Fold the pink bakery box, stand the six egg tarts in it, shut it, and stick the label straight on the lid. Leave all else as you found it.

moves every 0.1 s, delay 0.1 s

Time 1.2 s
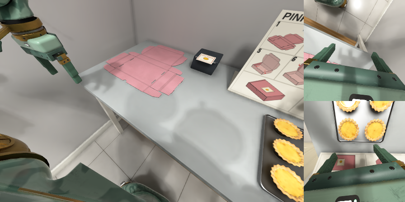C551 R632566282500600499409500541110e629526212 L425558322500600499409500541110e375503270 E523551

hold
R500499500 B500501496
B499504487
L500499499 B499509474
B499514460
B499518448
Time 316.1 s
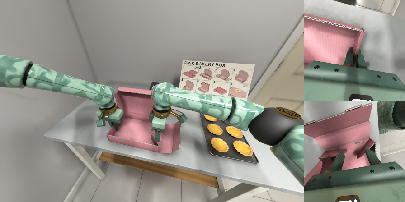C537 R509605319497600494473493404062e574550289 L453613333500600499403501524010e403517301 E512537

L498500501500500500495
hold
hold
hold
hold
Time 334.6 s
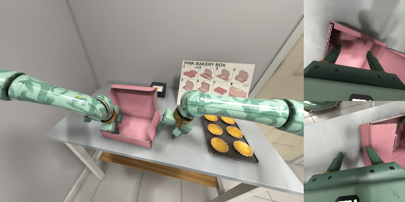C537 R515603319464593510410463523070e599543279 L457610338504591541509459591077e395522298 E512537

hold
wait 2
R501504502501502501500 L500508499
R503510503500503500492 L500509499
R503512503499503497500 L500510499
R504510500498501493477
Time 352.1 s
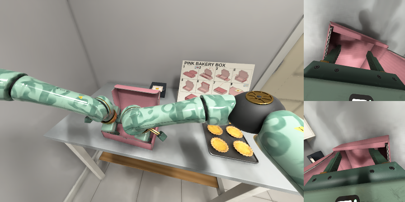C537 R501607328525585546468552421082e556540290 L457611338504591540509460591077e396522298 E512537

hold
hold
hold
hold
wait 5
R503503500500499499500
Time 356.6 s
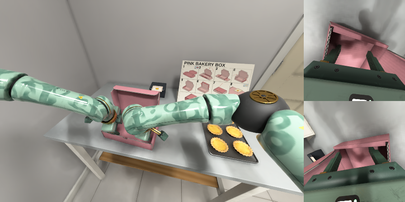C537 R501606328522585547468552421082e557540290 L457611338505592540509460591077e396522298 E512537

R501509501 L498462502e490484486
R500507499 L496458499501500500489e488483483
R500507499 L483461498496503496500
R500509499 L470465498490506492484
L461467501486507488500
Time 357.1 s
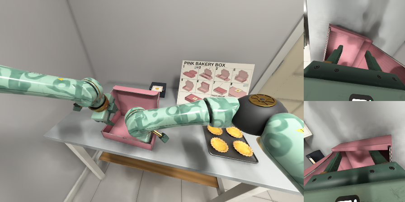C537 R501609329520585548467552421081e559542290 L452593338509592537510462592058e388517290 E512537

R500508500500500500500 L460470506485508487489
L466479517485509487500
L475488527485509487489
L490495537485509488500
L504498542486508488490e535498544
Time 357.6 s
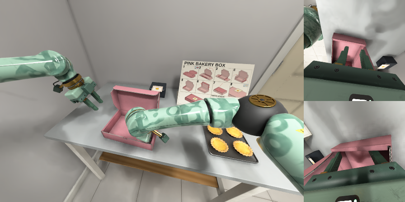C537 R501609329520586548467552421081e559542290 L436581345534594509518485597035e378523279 E512537

L517499538488507489500e539504545
Re500504500 L523500531490506491500e536518540
L525499527492505492500e533536538
L518501518494503494500e523535526
L507503508
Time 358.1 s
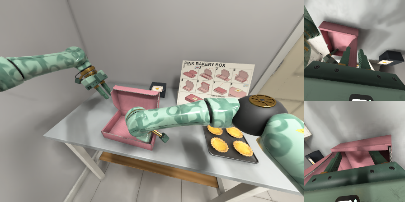C537 R501610329519586547467551421081e559543290 L445580363549586486529500596025e396529300 E512537

hold
hold
R496500499 L500500500
R491494500 L501500500
R479493503 L501499499
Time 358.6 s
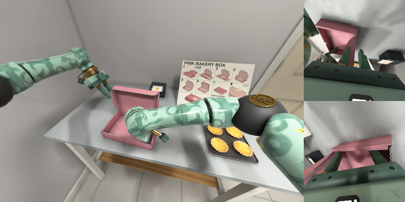C537 R500609328520586547467551421082e559542290 L446581363550585485529501596025e398533302 E512537

R471496507 L501499498500500500503
R476502506
R486505503 L501500498
R495507501 L502500498
R498507500 L503499498
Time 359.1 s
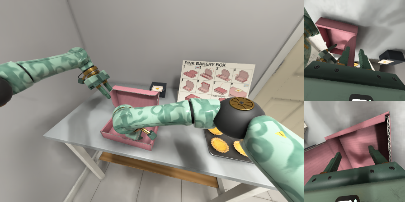C538 R491609331520585548467552421082e549543289 L447580362550585485529501596028e398533302 E512537

R499508500 L508500497
R500509500 L514501496
L517501496
R500508500 L516500496
L516500496
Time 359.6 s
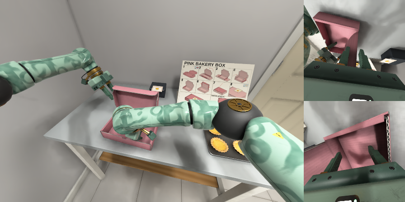C537 R490610331520586548467552421080e548545290 L452581361549586485529501596028e398533302 E512537

L515500497500500500493
L511500500
L507499502499500500493
L504500504500499499493
L504500504500499499493
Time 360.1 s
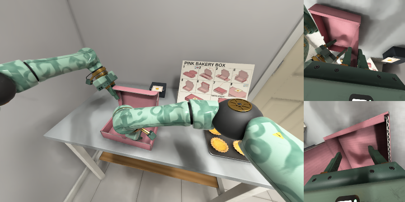C537 R490610331520586547467551421080e548545290 L458580360549586484529501596015e400532303 E512537

L502500503500500500494
L501500502500500500496
L501500501500500500497
hold
hold
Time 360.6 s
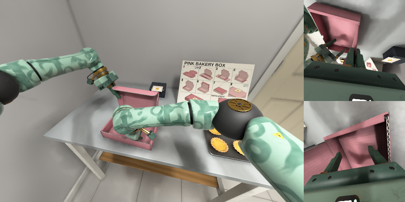C537 R490610331520586548467552421080e548545290 L459580361549586483529502596006e401532304 E512537

L496500500501499499520
L489500499501499499521
L478500502
L471500504502500501497
L467499496506499503500
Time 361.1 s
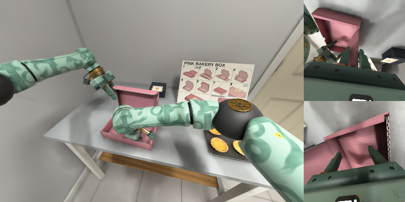C537 R490610331520586548467551421080e548545290 L453580361550585484528501596027e399532303 E512537

L468498483511498506494e462493469
L471497469515496508500e453488456
L478497462518496510494e455495449
L494499460519496511500
L510500465519496511496
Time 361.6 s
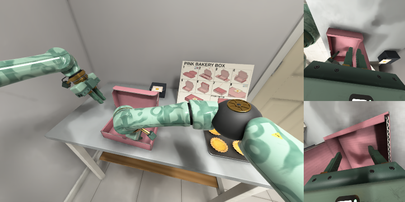C537 R490610332520586548467552421080e548545290 L439580349538592509525481595012e380530286 E512537

L528499477519496510500
L539499489520496510494
L547499501520496511500
L547499510518496510500e533478536
L532499509512498505500e528485526
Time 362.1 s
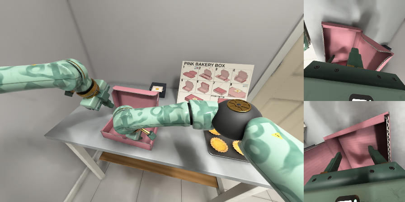C537 R490610332520586548467552421080e548545290 L456579341519588544524453585000e379527283 E512537

L513500504e511496510
L500499501
hold
hold
hold
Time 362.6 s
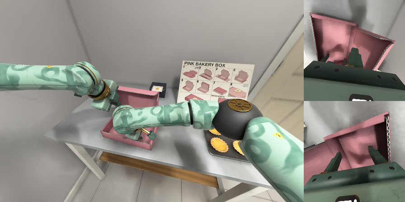C537 R490610331520586548467551421080e548545290 L462578342516585550524447581000e386523289 E512537

L499501502
hold
L499501502499499501500
hold
L499500501500500500500
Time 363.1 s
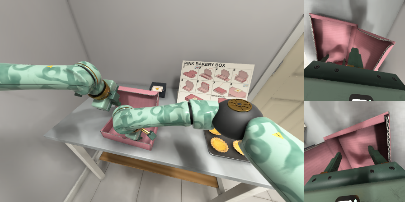C537 R490610331520586548467551421080e548545290 L461579343515585550524448582000e386523290 E512537

hold
L502501509
L507501523
L510502535
L511502539e521501519
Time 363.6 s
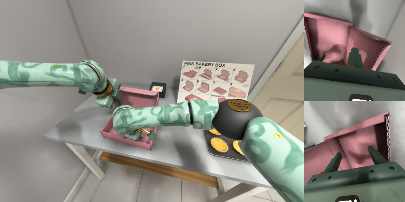C537 R490610331520586548467551421080e548545290 L463579349515585550524448582000e388522292 E512537

L511503538e522503519
L511503538e522503518
L511507537e522503517
L510513536e524502516
L509521532e523505515
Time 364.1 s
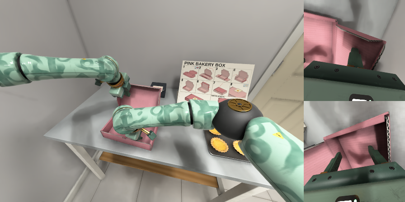C537 R490609331520586548467552421080e548544290 L469581368515586549524448582000e400522301 E512537

L508526528
L507529523
L505532519
L502518509
L498491494
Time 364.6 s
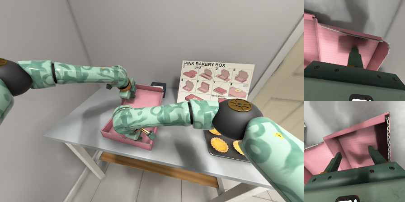C537 R490610331520586547467551421080e548545290 L472595380515585550524448582000e410527308 E512537

L496477488
L497484492
hold
L500501501
hold
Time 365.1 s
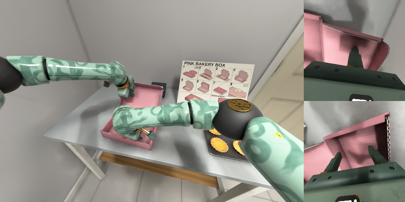C537 R490610331520586547467551421080e548545290 L471588377515585550524448582000e408524306 E512537

hold
R500492500 L495488486
R500475500e501494501 L491476471500499500500e478487484
R500462499e502478500 L486475466498494499500
R501462497500502501500e501472499 L485483469495487498500
R507472496498512504500 L482496475491478496500
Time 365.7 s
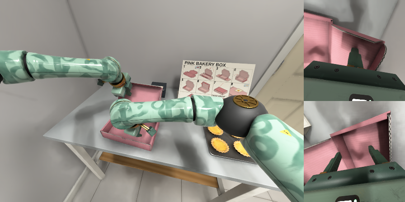C537 R490601331520586548467552421082e549540289 L468581368514585550521448583000e402520301 E512537

R512483493496522509500 L478504478489471495500
R514491490495529512500 L476507479488468494500
R515495489494532512500 L477507479488467494500
R515496489493534512500 L478508479487466494500e497494495
R515497489493534513500 L478509479487467494500
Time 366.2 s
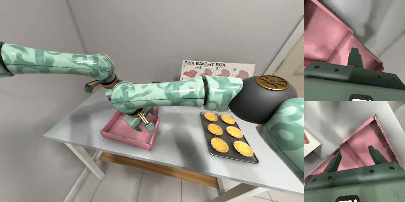C537 R496592327522592534432539438082e552530289 L458582356501593538474464590000e398514296 E512537

R514496488494533513500 L479508479487467494500
R514496488494533513500 L479507479488467494500
R513496488494533513500 L480507479488467494500
R513496489493533513500 L480508479488467494500e490502493
R513495490493533513500 L481507480487467494500
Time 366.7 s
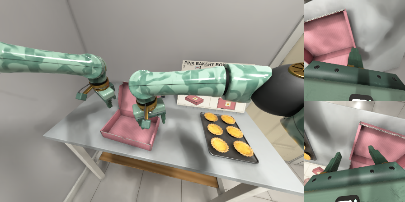C537 R503590321513598512402515487082e562524288 L447586346496599516424487564000e395512293 E512537

R512496491494531512500 L482506481488470494500
R507497493496520508500 L489503488493481496500
R502499497498508503500 L496501495497493499500
hold
R500500500
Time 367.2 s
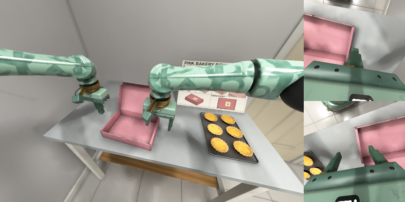C537 R507589318499600501404499528082e572522286 L440588339501600499404501529000e391513289 E512537

hold
L500500499
R500499499
R500499498
hold
R500499499
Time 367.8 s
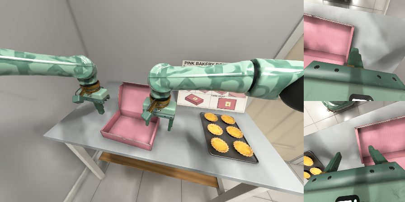C538 R507589317500600500404500528082e572522286 L440589339500600499404500529000e391513290 E512537

hold
hold
B501503505
B505510517
B510519532
B514526543
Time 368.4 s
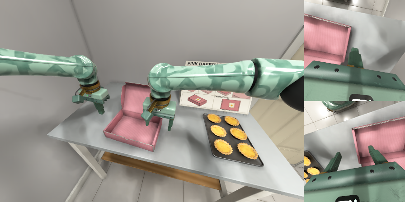C537 R507588318499600501404499528082e573522285 L440588339500600499404500529000e392513291 E512537

B515528546
B513525541
B509517528
hold
hold
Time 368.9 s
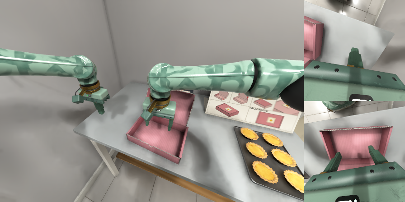C538 R507588317500600500404500528082e573522285 L440589339501600499404501529000e393513289 E512537

hold
hold
hold
hold
hold
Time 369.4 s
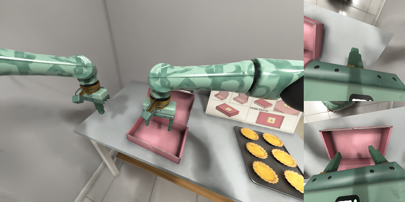C538 R507588317500600500404500528082e572522286 L440589339500600499404501529000e391513290 E512537

hold
hold
hold
E488501
E462503
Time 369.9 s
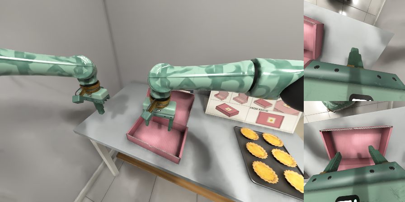C538 R507588317500600500404500528082e572522286 L440589339500600499404500529000e391513289 E512537

E427505
E397507
E381508
E384508
E407506
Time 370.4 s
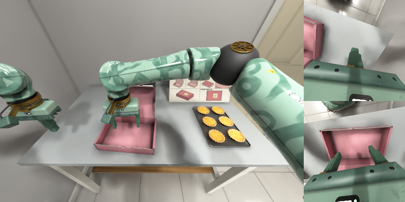C539 R469588313500600500401500486082e541522311 L399588304501600499401500487000e375512239 E487539

E442504
hold
hold
hold
hold
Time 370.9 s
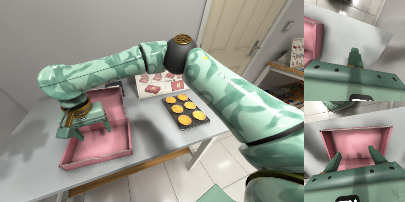C540 R449587302500600500408500461082e519521319 L383588275501600499408500462000e377512206 E472540

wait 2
R523502508500496500500
R546505516500492500500
R559507521500489500500
R560507520500489500500
R558508520500489499500
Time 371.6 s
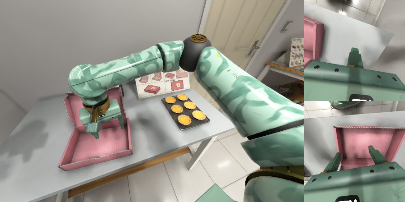C540 R463589307499600500412499452082e533522325 L383587275501600499408500462000e377512206 E472540

R558508520500489499500
R559508520500489499500
R560507520500490499500
R559507520500490499500
R559507520500489499497
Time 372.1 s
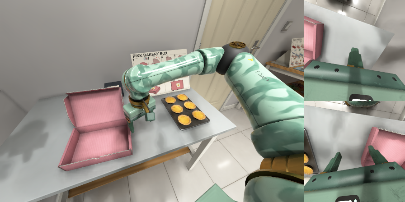C540 R493593317499600500423499436082e564527329 L383588275501600499408501462000e377512206 E472540

R559508520500489498500
R559508520500489498500
R559508520501489499500
R559507520501489499500
R559507520500490499500
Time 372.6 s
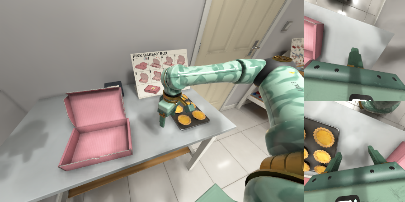C540 R522597327499600500437500422079e595535320 L383588275501600499408501462000e377512206 E472540

R556507519500490499500
R537505512
R515501505
hold
R500500500500500499500
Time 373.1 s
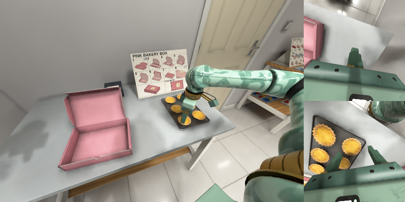C540 R543600335499600500447500415079e611540308 L383587275501600499408500462000e377512206 E472540

R501502500
R503512503
R505522506500500500497
R504526506
R502522503
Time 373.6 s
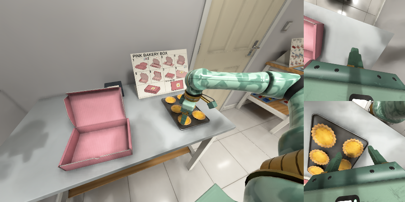C540 R545604336500600500447500415078e611541308 L383588275501600499408500462000e377512206 E472540

R500513500500500500497
hold
R500500499501500500497
hold
R501499500500500500497
